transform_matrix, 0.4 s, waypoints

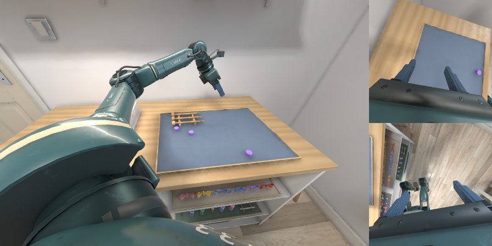R 381 -297 1105, 0 0 -100, 0 -100 0, 110. L 599 392 951, 48 -31 -82, -53 -85 1, 72. Base. Head 49 37. Camera 89 64 1188, 52 60 -60, 75 -66 0
right matrix: 1.000 -0.002 -0.002 0.381 -0.002 -1.000 0.002 -0.297 -0.002 -0.002 -1.000 1.105; gripper: 0.110
left matrix: 0.699 -0.527 0.484 0.599 -0.428 -0.850 -0.308 0.392 0.573 0.008 -0.819 0.951; gripper: 0.072
base: 0.000 0.000 0.000
head: 0.851 0.646

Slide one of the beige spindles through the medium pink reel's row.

right matrix: 1.000 -0.001 0.001 0.379 -0.001 -1.000 0.000 -0.295 0.001 0.000 -1.000 1.107
left matrix: 0.697 -0.527 0.486 0.597 -0.427 -0.850 -0.309 0.393 0.576 0.008 -0.817 0.952
base: -0.074 0.044 -0.001
